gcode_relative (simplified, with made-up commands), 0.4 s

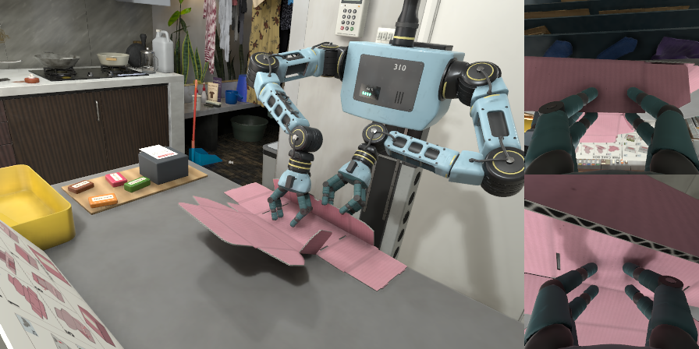R 491 -39 841, 25 4 -97, -21 98 -1, 32, tips 18 -26 130, 19 22 129, -19 27 131, -19 -27 131. L 411 62 889, 63 -4 -77, 7 100 0, 38, tips 19 28 131, 19 -26 130, -19 -28 131, -19 28 131. Base. Camera 1184 434 1334, -70 -58 -40, -66 74 8

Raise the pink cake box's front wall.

T1 G91 G1 X0.0 Y0.0 Z0.0 A0.0 B0.0 C0.0 S38.1
T2 G91 G1 X-2.5 Y1.3 Z2.0 A0.0 B1.1 C-0.4 S41.4
T2 M100 (thumb) -0.1 -3.0 0.0
T2 M100 (index) 0.0 4.9 0.6
T2 M100 (middle) 0.0 3.5 -0.1
T2 M100 (ring) 0.0 -2.9 -0.6
